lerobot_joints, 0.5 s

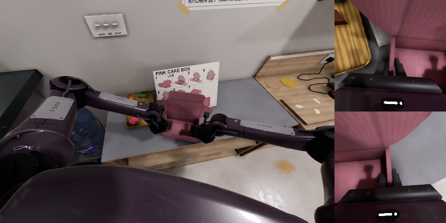R joints 72 37 -107 109 -48 -52 146, 478 -99 23, 55 1 -84, 3 -100 0, 13. L joints 76 37 -112 110 -48 -52 153, 474 112 24, 56 1 -83, 2 -100 0, 26. Torso joints 755. Base. Head 13 54. Camera 126 16 656, 57 13 -81, 22 -98 0
{"right_j1.pos": 71.7, "right_j2.pos": 37.0, "right_j3.pos": -106.7, "right_j4.pos": 108.8, "right_j5.pos": -48.2, "right_j6.pos": -52.3, "right_j7.pos": 145.6, "right_grip.pos": 12, "left_j1.pos": 76.1, "left_j2.pos": 36.5, "left_j3.pos": -112.2, "left_j4.pos": 110.2, "left_j5.pos": -48.5, "left_j6.pos": -52.3, "left_j7.pos": 152.6, "left_grip.pos": 24, "t1.pos": 755.3, "forward.pos": 0.0, "left.pos": 0.0, "turn_left.pos": 0.0, "pan.pos": 12.6, "tilt.pos": 54.3}

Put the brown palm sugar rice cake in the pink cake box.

{"right_j1.pos": 82.2, "right_j2.pos": 34.7, "right_j3.pos": -96.5, "right_j4.pos": 103.5, "right_j5.pos": -75.7, "right_j6.pos": -17.3, "right_j7.pos": 150.5, "right_grip.pos": 36, "left_j1.pos": 85.4, "left_j2.pos": 36.4, "left_j3.pos": -100.7, "left_j4.pos": 106.4, "left_j5.pos": -74.1, "left_j6.pos": -16.4, "left_j7.pos": 154.5, "left_grip.pos": 36, "t1.pos": 754.8, "forward.pos": 0.0, "left.pos": -0.1, "turn_left.pos": 0.0, "pan.pos": 12.6, "tilt.pos": 54.3}
